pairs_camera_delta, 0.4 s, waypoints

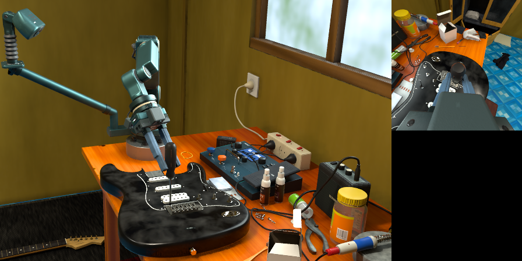R -62 80 1188, 41 88 -24, -78 20 -59, 26. Camera 1359, 3 -94 -34

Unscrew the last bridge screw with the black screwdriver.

position x=-1 y=+4 z=+1 rotation rx=+0.5 ry=-20.2 rz=-6.3 grip=-26
